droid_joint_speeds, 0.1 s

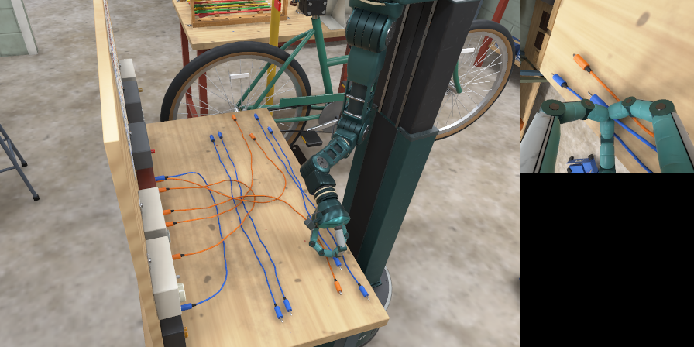R joints -33 -14 114 62 -57 115, 283 303 17, 6 54 -84, -9 -83 -54, 2, tips 0 -7 133, 9 5 136, -10 6 136. Torso joints 726. Base. Camera 796 858 938, -33 -67 -66, -91 41 5

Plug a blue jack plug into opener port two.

[0.12, -0.03, 0.34, -0.10, -0.26, 0.25, 1.00, 0.000, 0.000, 0.000, -0.010, -0.005, -0.010, 0.010, 0.000, -0.005, 0.000, 0.000, 0.000, 0.00]
